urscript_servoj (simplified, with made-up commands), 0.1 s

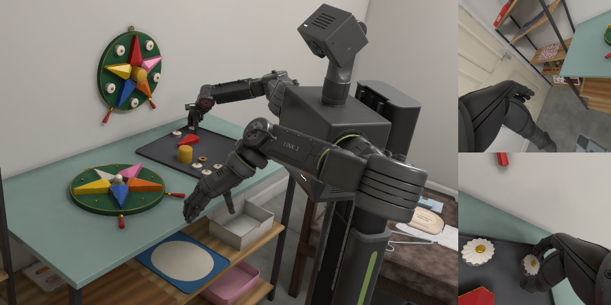R joints 110 114 -128 73 51 -48 68, 195 -785 22, 0 0 -100, 8 -100 0, 45, tips 12 11 105, 20 68 106, 5 68 105, -8 34 55, -18 33 50. L joints 134 60 -119 142 74 -73 83, 408 178 259, 0 0 -100, -100 0 0, 81, tips 13 10 103, 18 -89 104, 3 -90 105, -11 -90 102, -24 -88 86. Torso joints 701. Base. Camera 684 1003 831, -31 -84 -44, -95 30 10
right: servoj([1.9145, 1.9906, -2.2416, 1.2759, 0.8946, -0.8320, 1.1874])
right: rq_move(114)
right: set_thumb([0.012, 0.011, 0.105])
right: set_index([0.020, 0.068, 0.106])
right: set_middle([0.005, 0.068, 0.105])
right: set_ring([-0.008, 0.034, 0.055])
right: set_little([-0.018, 0.033, 0.050])
left: servoj([2.3375, 1.0437, -2.0750, 2.4710, 1.2898, -1.2785, 1.4540])
left: rq_move(0)
left: set_thumb([0.013, 0.010, 0.103])
left: set_index([0.018, -0.089, 0.104])
left: set_middle([0.003, -0.090, 0.105])
left: set_ring([-0.011, -0.090, 0.102])
left: set_little([-0.024, -0.088, 0.086])
set_torso([0.701])
set_base([0.000, 0.000, 0.0000])

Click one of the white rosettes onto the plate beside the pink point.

right: servoj([1.9158, 1.9882, -2.2445, 1.2708, 0.8973, -0.8293, 1.1857])
right: rq_move(143)
right: set_thumb([0.012, 0.015, 0.105])
right: set_index([0.020, 0.063, 0.105])
right: set_middle([0.005, 0.064, 0.105])
right: set_ring([-0.009, 0.034, 0.055])
right: set_little([-0.017, 0.033, 0.050])
set_base([0.000, 0.000, 0.0003])
